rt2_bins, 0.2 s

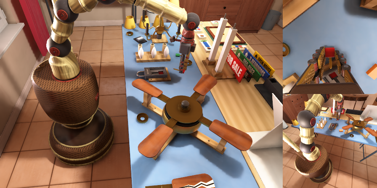R 737 48 851, 1 1 -100, -27 -96 -1, 27. Base. Camera 631 -885 1530, -10 71 -70, 99 15 2

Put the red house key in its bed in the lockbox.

0 88 136 129 127 128 180 220 128 128 128
